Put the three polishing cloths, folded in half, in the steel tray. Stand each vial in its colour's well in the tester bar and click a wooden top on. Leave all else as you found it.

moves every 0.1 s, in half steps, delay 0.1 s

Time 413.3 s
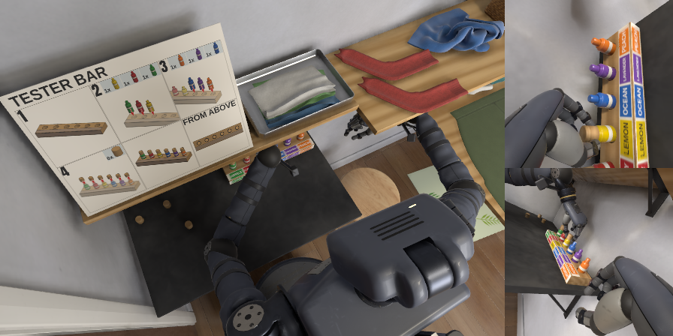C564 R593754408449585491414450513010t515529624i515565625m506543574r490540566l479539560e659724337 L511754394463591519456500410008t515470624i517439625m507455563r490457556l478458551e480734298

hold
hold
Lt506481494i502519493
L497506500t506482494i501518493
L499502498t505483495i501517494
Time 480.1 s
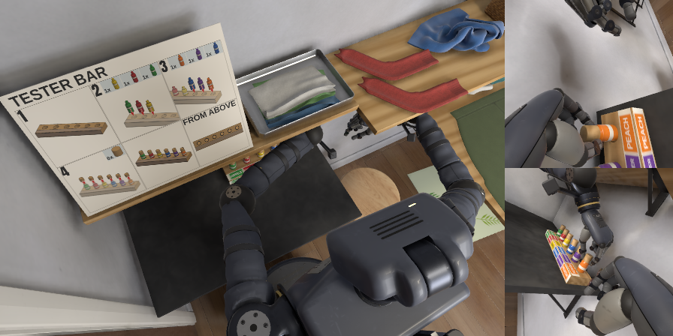C564 R593754408449585491414450513010t515529624i515565625m506543574r490540566l479539560e659724337 L548753412466590526440500420009t517471624i516439626m507455563r490457556l478458551e493701325

hold
L500500500
L500502500
L500504500
L500504500
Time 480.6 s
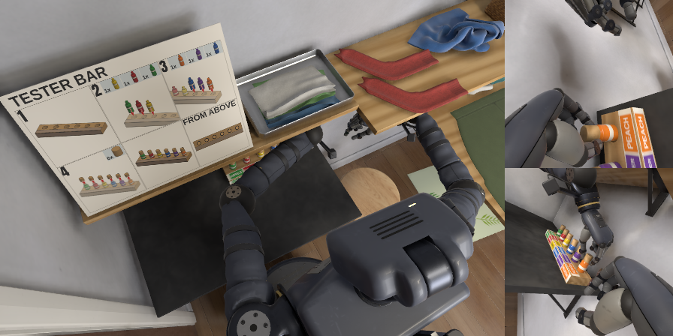C564 R593754408449585491414450513010t515529624i515565625m506543574r490540566l479539560e659724337 L548753412466590526440500420009t517471624i516439626m507455563r490457556l478458551e493701325

Lt500485496i502514495
hold
hold
Lt501492498i501507498
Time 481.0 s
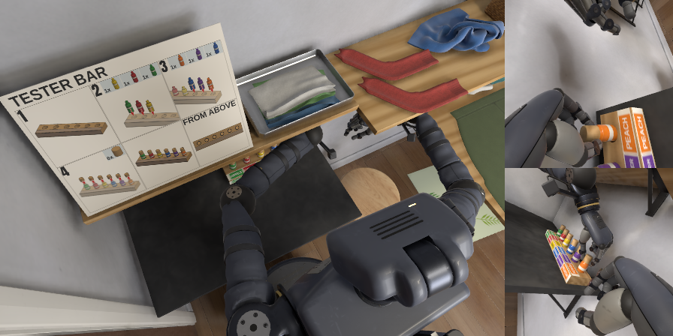C564 R593754408449585491414450513010t515529624i515565625m506543574r490540566l479539560e659724337 L548754412466590526440500420009t516471624i516439625m507455563r490457556l478458551e493701325

Lt501500500i501500500
Lt501502500i500499500
Lt501503500i500498500
Lt500503500i499497500
Lt500507500i500491500m500500502r500501502l500501501
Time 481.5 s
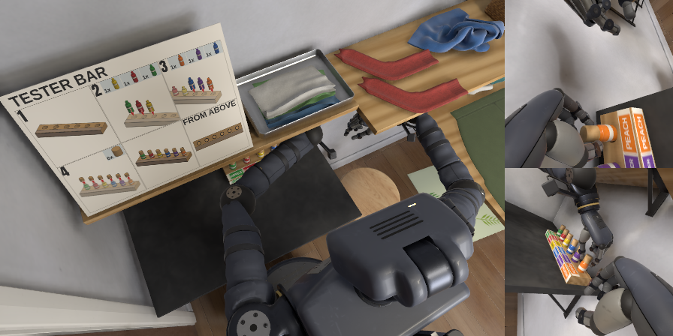C564 R593754408449585491414450513010t515529624i515565625m506543574r490540566l479539560e659724337 L548754412466590526440500420014t517474625i516436626m507455563r490457556l478458551e493701325

Lt499505500i500492500m500501507r501503503l501502504
Lt499503500m499502507r500502506l500501503
Lm499501507r500501504l501502505
Lm500500505r500500503l500500503
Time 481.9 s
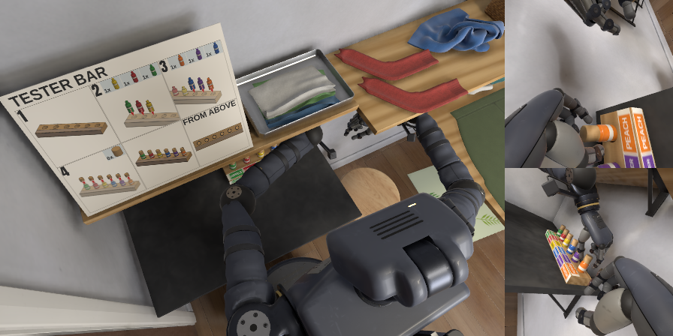C564 R593754408449585491414450513010t515529624i515565625m506543574r490540566l479539560e659724337 L548754412466590526440500420021t516479625i516428626m506457570r490460561l478460555e493701325

Lr500500502l500500503
Lr500500502l500500502
Lm500500501r500500502
Lr500500502
Lr500500502l501500501
hold
Ll501501501
